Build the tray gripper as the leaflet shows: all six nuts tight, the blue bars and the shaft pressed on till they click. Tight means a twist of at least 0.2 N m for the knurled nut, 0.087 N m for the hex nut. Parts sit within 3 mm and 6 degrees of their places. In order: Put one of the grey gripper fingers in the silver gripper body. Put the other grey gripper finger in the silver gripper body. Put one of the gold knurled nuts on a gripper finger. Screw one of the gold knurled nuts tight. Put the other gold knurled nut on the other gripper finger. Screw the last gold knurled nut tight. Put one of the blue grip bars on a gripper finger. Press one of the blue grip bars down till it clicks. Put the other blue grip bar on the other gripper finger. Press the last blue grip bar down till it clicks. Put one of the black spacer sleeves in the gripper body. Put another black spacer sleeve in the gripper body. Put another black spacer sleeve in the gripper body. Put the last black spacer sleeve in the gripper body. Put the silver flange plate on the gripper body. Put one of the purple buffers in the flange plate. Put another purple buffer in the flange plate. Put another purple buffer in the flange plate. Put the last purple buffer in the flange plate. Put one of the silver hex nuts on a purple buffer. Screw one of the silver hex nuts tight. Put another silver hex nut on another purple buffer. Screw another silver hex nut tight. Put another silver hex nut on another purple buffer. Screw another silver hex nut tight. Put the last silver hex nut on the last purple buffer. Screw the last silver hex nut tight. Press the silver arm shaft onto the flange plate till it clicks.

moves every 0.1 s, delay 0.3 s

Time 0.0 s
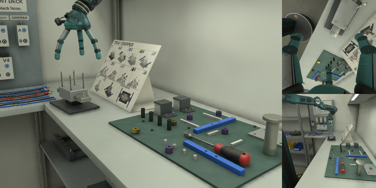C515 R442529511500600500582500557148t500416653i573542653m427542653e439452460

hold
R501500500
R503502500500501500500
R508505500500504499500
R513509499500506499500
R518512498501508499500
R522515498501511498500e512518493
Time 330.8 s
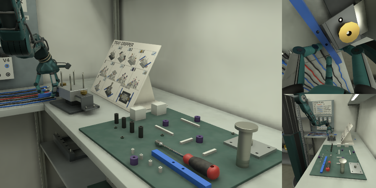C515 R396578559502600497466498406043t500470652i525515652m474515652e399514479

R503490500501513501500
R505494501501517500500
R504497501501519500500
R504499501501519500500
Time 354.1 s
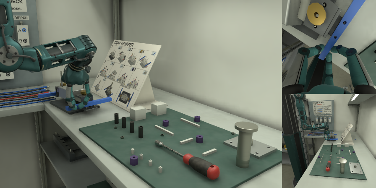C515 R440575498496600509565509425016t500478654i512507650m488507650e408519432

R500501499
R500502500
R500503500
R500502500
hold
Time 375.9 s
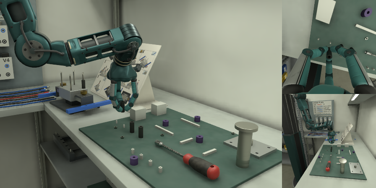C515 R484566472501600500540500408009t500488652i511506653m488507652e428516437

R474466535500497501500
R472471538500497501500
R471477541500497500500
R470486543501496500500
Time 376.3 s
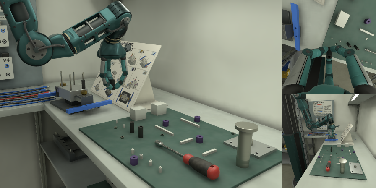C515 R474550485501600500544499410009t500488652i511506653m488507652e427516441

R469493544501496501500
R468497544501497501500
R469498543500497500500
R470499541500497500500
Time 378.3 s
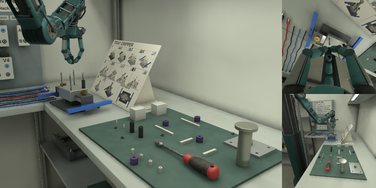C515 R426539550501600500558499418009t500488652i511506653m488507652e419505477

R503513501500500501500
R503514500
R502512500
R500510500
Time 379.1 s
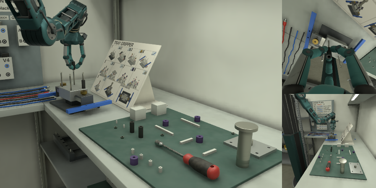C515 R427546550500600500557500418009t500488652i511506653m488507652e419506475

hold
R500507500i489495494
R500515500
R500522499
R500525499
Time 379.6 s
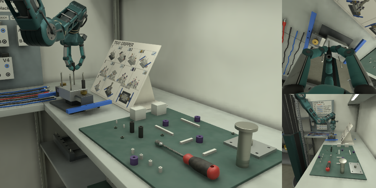C515 R427546551500600500557500418009t500488652i511506653m488507652e419506475

R500526500
R500524500
R500518500
R500511500
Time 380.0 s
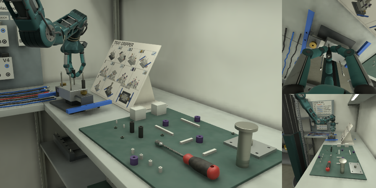C515 R427556550500600500557500418009t500488652i511506653m488507652e419507473

hold
R500501500
hold
hold
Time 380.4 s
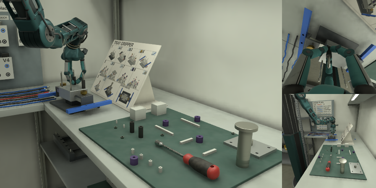C515 R426562551500600500558500418009t500488652i511506653m488507652e418508473

Rt500504498i494497497m506496497
Rt500501500i499500500m501500500
Rt500499500i501500500m499500500
Rt500498500i501501500m499501500
Rt500498499i502501499m498501499
Rt500497500i502501500m498501500
Rt500492500i507504500m493504500
Rm495503500
hold
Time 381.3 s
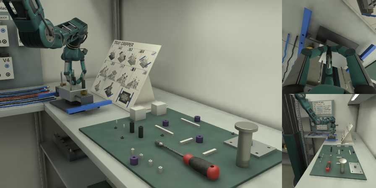C515 R427562551500600500557500418014t500485652i513507653m486508652e418508473

hold
hold
hold
R500490500
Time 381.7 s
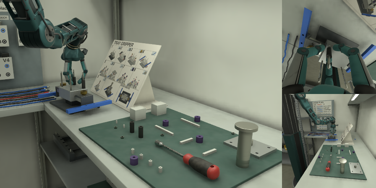C515 R426562551500600500558500418028t500478652i519511653m481511652e418508473

R500478500
R500465500
R501458499
R506456495500502500500
R513461489499504500500
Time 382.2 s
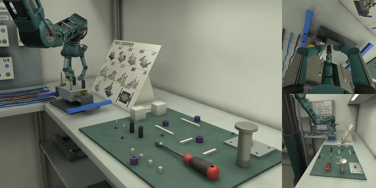C515 R426557551500600501557500418029t500478652i520511653m481511652e418508473

R526476478499508500500
R537491469499511500500
R543500463499513500500
R543500462500514500500
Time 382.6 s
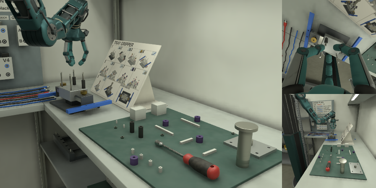C515 R430540548500600501554501416029t500478652i520511653m481511652e420506474

R541500461500514500500
R538500459499514500500
R536500457499514500500
R534500455499515500500
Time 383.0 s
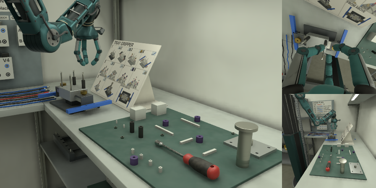C515 R447539532500600501537501407029t500478652i520511653m481511652e424510465

R532501453499515500500
R530501452499515499500
R527500452499515499500
R523500454500514500500
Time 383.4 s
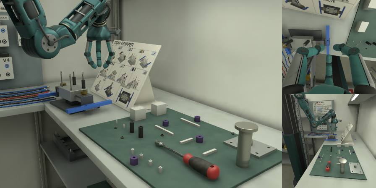C515 R462539514499600501517501401029t500478652i520511653m481511652e427513455

R518500463500511500500
R513501474499507500500
R507500487499504499500
hold
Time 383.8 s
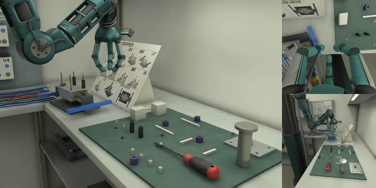C515 R472539494499600501496501400029t500478652i520511653m481511652e426516445

hold
R500500501
hold
hold
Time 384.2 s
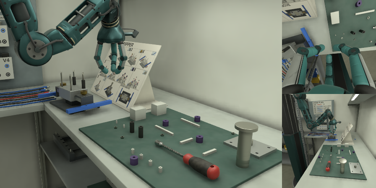C515 R475539489500600501491501400029t500478652i520511653m481511652e425516442

B500500502
B500500506
B500500513
B500500521
R499500501 B500500529
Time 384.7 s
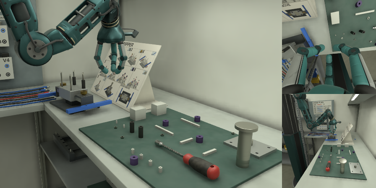C515 R475539490500600501492501400029t500478652i520511653m481511652e425516443

B500500536
B500500542
B500500548
B500500554
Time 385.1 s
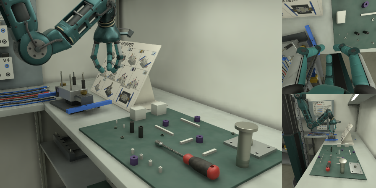C515 R470539495500600501498501400029t500478652i520511653m481511652e424516445

B500500559
B500500565
R499500501 B500500570
B500500574
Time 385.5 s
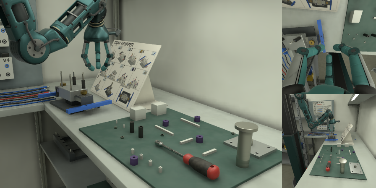C515 R458539506500600501513501401029t500478652i520511653m481511652e420516449

B500500577
B500500581
B500500584
B500500586
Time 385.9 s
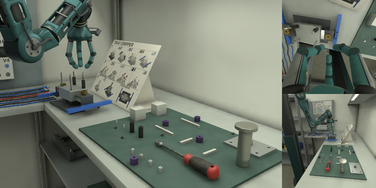C515 R439539518500600501532501405029t500478652i520511653m481511652e414516455

B500500588
R500500500500499500500 B500500589
B500500590
B500500589
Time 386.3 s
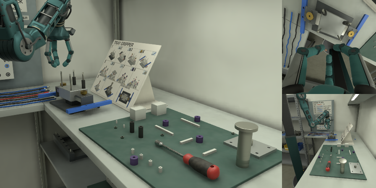C515 R414539527500600501554501416029t500478652i520511653m481511652e405516459

B500500588
B500500586
B500500584
B500500583
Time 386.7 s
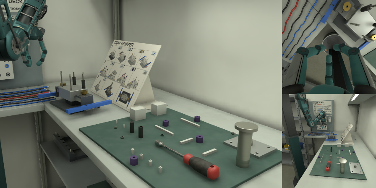C515 R386539530500600500574500433029t500478652i520511653m481511652e395516462

B500500579
B500500575
B500500570
B500500565
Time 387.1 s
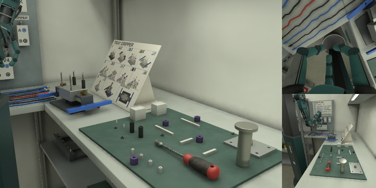C515 R360539526500600500588500453029t500478652i520511653m481511652e385516462

B500500560
R501500500 B500500555
B500500549
B500500542
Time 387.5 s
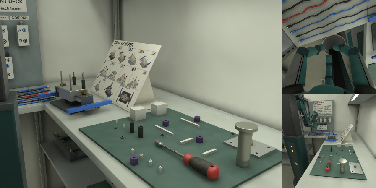C515 R340539518500600500596500471029t500478652i520511653m481511652e376516460

B500500535
R501500500500501500500 B500500528
B500500522
B500500515
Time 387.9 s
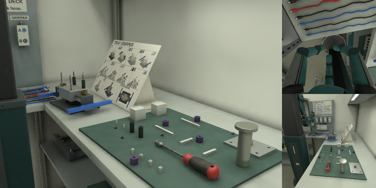C515 R327539510500600500599500485029t500478652i520511653m481511652e370516458

R500499501
B496500501
B485500500
R501500499 B472500500
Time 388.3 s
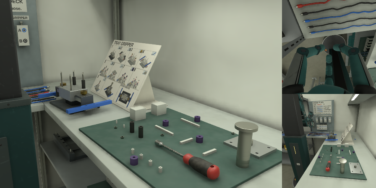C515 R322539507500600500599500490029t500478652i520511653m481511652e368516456

B459500500
B449500500
B440500500
B435500500
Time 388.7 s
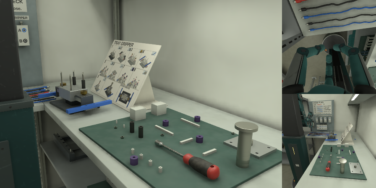C515 R325540502500600500599500490029t500478652i520511653m481511652e371516452

B433500500
B435500500
B440500500
B447500500
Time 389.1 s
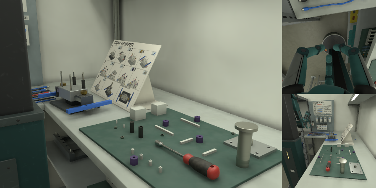C515 R339539479500600500599500490029t500478652i520511653m481511652e383516432

B458500501
B470500501
B483500500
B494500497
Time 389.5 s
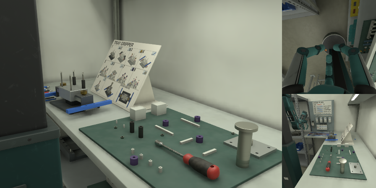C515 R352539458499600501599501490029t500478652i520511653m481511652e397516410

B500500489
B501500478
R501500501 B501500465
B500500454
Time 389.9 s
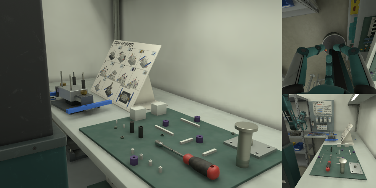C515 R356539453499600501599501489029t500478652i520511653m481511652e401516403

B500500444
R501500500 B500500435
B500500428
B500500423
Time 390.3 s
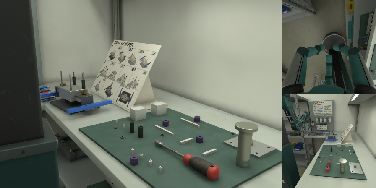C515 R365539461500600500598500479029t500478652i520511653m481511652e404516405

R500500501 B500500420
B500500418
B500500418
B500500419
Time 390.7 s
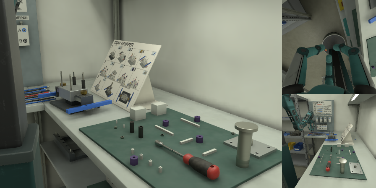C515 R386539471500600500591500459029t500478652i520511653m481511652e412516408

B500500424
B500500429
B500500437
B500500445
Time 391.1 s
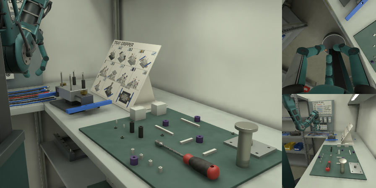C515 R411539476500600500579501439029t500478652i520511653m481511652e422516409

B500500455
B500500466
R499500500 B500500479
R498500500 B500500490
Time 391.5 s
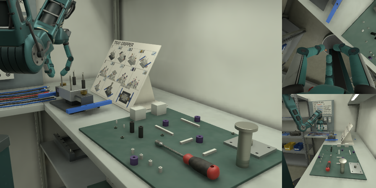C515 R431539477500600500567501426029t500478652i520511653m481511652e430516409

hold
hold
hold
hold
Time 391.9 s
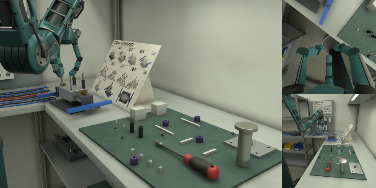C515 R436539476500600501563501422029t500478652i520511653m481511652e433516408

R509503503500502500500
R520508507500505500500
R534513513500508500500
R544517517500510500500
R550519519500512500500
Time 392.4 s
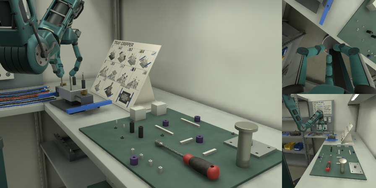C515 R437539477500600501562500422029t500478652i520511653m481511652e433516408

R551521517500512500500
R551521509500513499500
R550522500500513499500
R545522488501513499500
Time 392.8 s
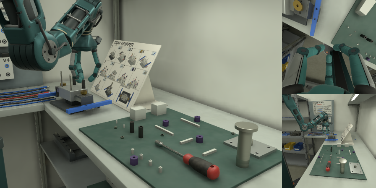C515 R454546483499600500551500414029t500478652i520511653m481511652e439515412

R539522477501513499500
R532520469500512499500
R528518466500511499500
R525518464500511499500
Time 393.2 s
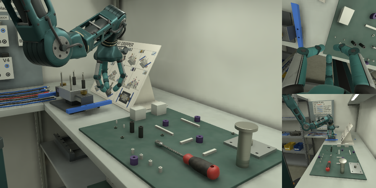C515 R474555483499600500535500406029t500478652i520511653m481511652e445513413

R524517465500511500500
R520514470500509500500
R515511478500506499500
R508506488499503499500
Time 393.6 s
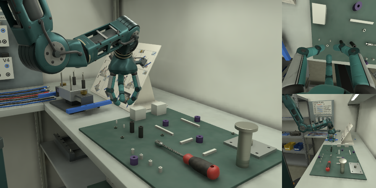C515 R486563469500600500518500402029t500478652i520511653m481511652e445515405

hold
R500500500
R499500501500500500500
R500502500
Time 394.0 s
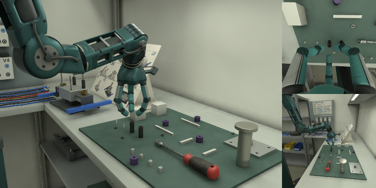C515 R493568460500600500509500400029t500478652i520511653m481511652e444517400

R500510500
R499519500
R499525500
R499527500
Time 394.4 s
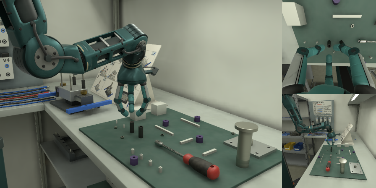C515 R493568460500600500509500400029t500478652i520511653m481511652e444516400

R500522500
R500516500
R500508500
hold
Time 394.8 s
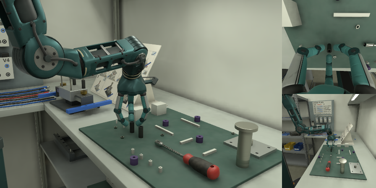C515 R493577460500600500509500400029t500478652i520511653m481511652e443517400

hold
hold
Rt500503500i497498500m502499500
Rt500505500i495497500m504498500
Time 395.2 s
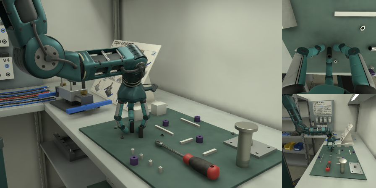C515 R493582460500600500509500400029t500478652i520511653m481511652e444517400

Rt500505500
Rt500505500i495497499m504498500
Rt500505500i495497499m504498500
Rt500505500i495497500m504498500
Rt500505500m504498500
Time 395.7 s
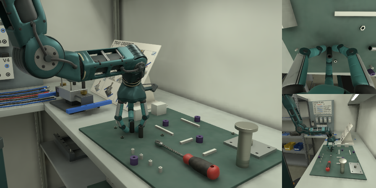C515 R492582460500600500509500400020t500482652i515509653m484509652e444517400

Rt500500499i501500500m504497500
Rt500502499i497498498m502499499
Rt500505497i492495495m506496496
Rt500508497i490494495m507496495
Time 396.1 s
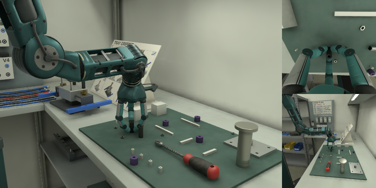C515 R493582460500600500509500400012t500487653i512507653m487508653e444517400

Rt500507497
hold
R500498500
R500492500
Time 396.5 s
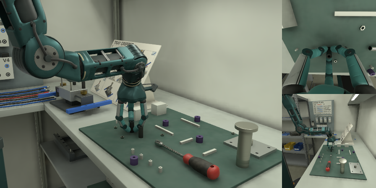C515 R492582460500600500509500400010t500487652i512507652m488507652e444517400

R500484500
R500475500
R499467501500499500500
R492463511500496500500
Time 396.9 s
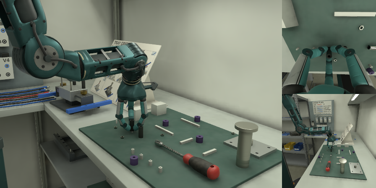C515 R493580460500600500509500400010t500487652i512507652m488507652e443517400

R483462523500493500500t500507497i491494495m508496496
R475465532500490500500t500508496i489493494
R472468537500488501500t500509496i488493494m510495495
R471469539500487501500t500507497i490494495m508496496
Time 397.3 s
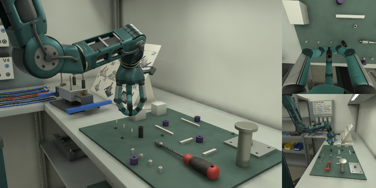C515 R490566463500600501512500401010t500487652i512507652m488507652e443517401

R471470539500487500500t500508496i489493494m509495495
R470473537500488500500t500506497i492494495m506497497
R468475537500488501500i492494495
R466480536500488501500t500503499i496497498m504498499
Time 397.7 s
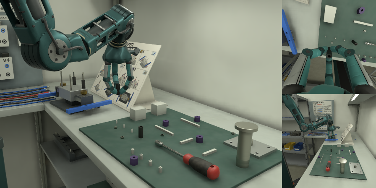C515 R479552478500600500529500404010t500487652i511507653m488507652e445514409

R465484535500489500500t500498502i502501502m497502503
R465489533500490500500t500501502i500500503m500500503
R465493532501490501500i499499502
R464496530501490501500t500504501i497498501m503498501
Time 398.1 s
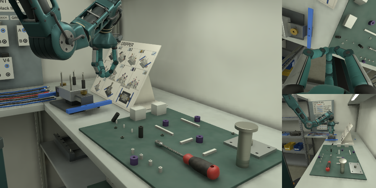C515 R466543493500600500545500411000t500492650i507504650m492504650e446510421

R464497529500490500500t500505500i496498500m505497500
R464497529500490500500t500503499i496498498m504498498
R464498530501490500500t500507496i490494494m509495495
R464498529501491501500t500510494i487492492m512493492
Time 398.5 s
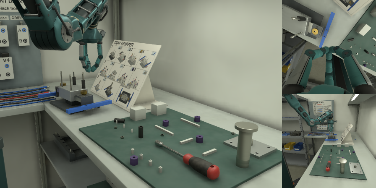C515 R451540506500600500557500418001t500492653i507504654m492505653e443505431

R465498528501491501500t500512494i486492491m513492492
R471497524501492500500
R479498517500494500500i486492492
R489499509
